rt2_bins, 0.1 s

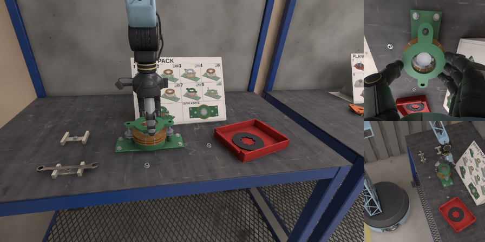R 625 -342 102, -1 -3 -100, 100 -8 -1, 100, tips 0 -64 175, 30 55 178, 0 59 178, -30 48 178. Base. Camera -1 -283 447, 84 -24 -49, -25 -97 4

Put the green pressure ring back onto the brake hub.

0 128 128 126 128 128 128 112 128 128 128 128 128 128 128 128 128 128 128 128 128 128 128
